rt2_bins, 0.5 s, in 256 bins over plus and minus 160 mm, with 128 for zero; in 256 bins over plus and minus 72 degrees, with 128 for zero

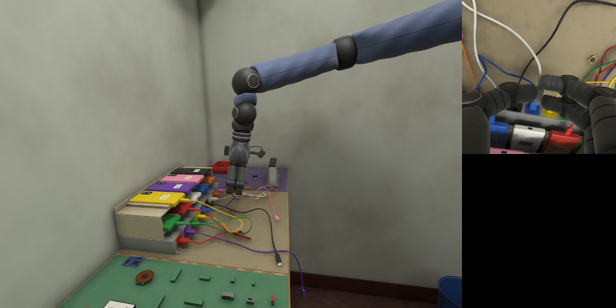R 858 -133 896, 15 8 -99, -45 90 0, 2, tips 0 -13 159, 15 10 162, -15 14 161. Base. Camera 495 499 1200, 49 -84 -23, -87 -49 -5

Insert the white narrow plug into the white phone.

0 176 149 111 128 128 113 255 128 129 128 128 127 127 128 127 128 128 128 128
